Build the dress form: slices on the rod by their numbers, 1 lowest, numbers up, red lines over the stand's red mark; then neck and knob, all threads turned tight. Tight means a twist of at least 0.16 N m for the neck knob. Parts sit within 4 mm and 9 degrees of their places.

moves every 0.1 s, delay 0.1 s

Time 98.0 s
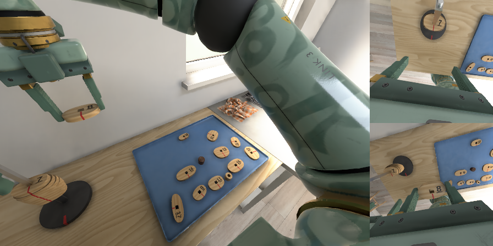C542 R444543305500600500583500555065e514501309 L408558266499600500588500547110e374516202 E472542

B496542501
B496547501
B496551501
B495553500
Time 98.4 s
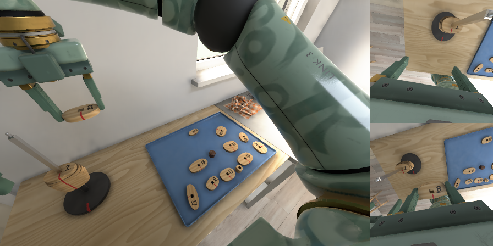C541 R444543305500600500583500555065e515501309 L408558266499600501588500547110e374516203 E472542

B495551501
B496548501
B497544501
B497538500
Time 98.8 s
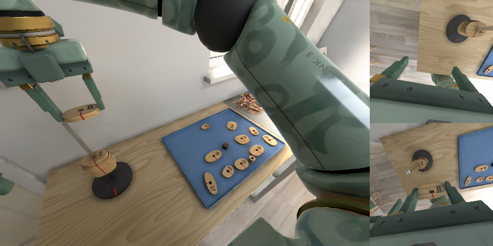C541 R444543305500600500583500555065e515501310 L408559266500600501588500547110e375516203 E472542

B497529500
B498520500
B499510500
hold
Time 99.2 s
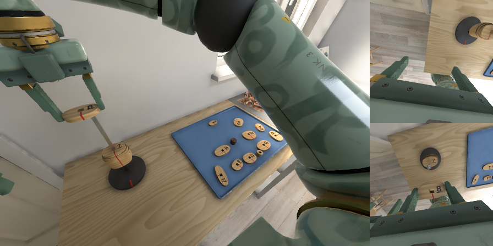C541 R444543305500600500583500555065e515501310 L408559266500600501588500547110e375516203 E472542

hold
hold
hold
hold
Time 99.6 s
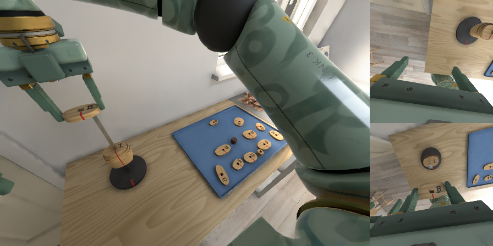C541 R444543305500600500583500555065e515501309 L408559266500600501588500547110e375516203 E472542

hold
hold
hold
hold
hold
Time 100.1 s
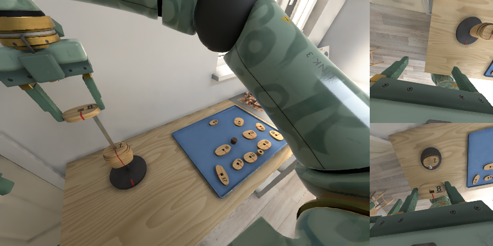C541 R444543305500600500583500555065e515501309 L408559266500600501588500547110e375516203 E472542

hold
R497499508
R493500518
R490501524
R490504524
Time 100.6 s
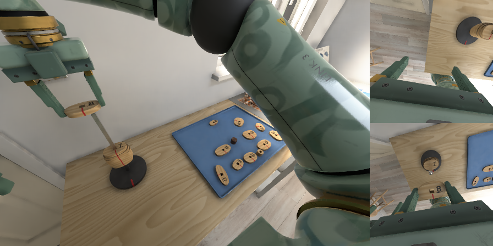C541 R442543310500600500583500555065e513502309 L408559266500600501588500547110e375516203 E472542

R493509516
R496514508
R499516503
R500517501501501501500
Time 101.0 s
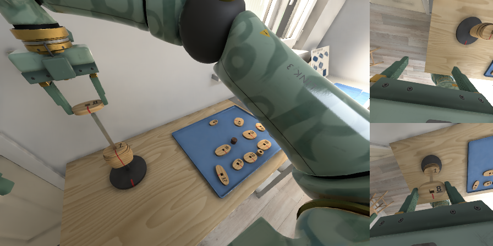C541 R439548316500600500583500555065e510505308 L408559266500600501588500547110e375516203 E472542

R500518500502501502500
R500519499505500503500
R501518500509500505500
R501517500513500508500
